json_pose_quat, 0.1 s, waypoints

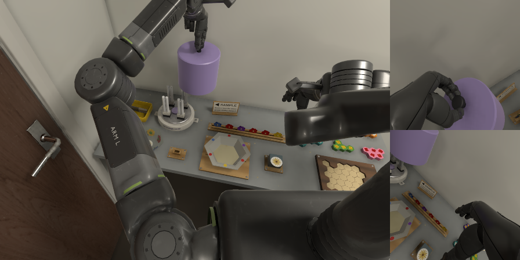R 403 -120 278, 0 0 -100, 100 0 0, 96, tips 15 -12 123, 21 106 124, 4 106 125, -13 107 122, -28 104 102. L 627 162 369, 0 -1 -100, -98 20 0, 22, tips 14 -26 124, 23 -64 125, 6 -63 125, -10 -43 56, -22 -42 51. Base. Camera -50 188 741, 63 -2 -78, 0 -100 3
{"right": {"position": [0.403, -0.120, 0.278], "rotation": [0.001, -0.707, -0.707, 0.001], "gripper": 0.096, "thumb": [0.015, -0.012, 0.123], "index": [0.021, 0.106, 0.124], "middle": [0.004, 0.106, 0.125], "ring": [-0.013, 0.107, 0.122], "little": [-0.028, 0.104, 0.102]}, "left": {"position": [0.627, 0.162, 0.369], "rotation": [0.002, 0.633, -0.774, 0.002], "gripper": 0.022, "thumb": [0.014, -0.026, 0.124], "index": [0.023, -0.064, 0.125], "middle": [0.006, -0.063, 0.125], "ring": [-0.010, -0.043, 0.056], "little": [-0.022, -0.042, 0.051]}, "base": [0.000, 0.000, 0.000]}

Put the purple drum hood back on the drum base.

{"right": {"rotation": [0.000, -0.707, -0.707, 0.001]}, "left": {"position": [0.627, 0.235, 0.351], "rotation": [-0.001, 0.633, -0.774, 0.000], "gripper": 0.008, "thumb": [0.018, -0.056, 0.114], "index": [0.021, -0.047, 0.119], "middle": [0.005, -0.051, 0.120], "little": [-0.021, -0.041, 0.052]}}
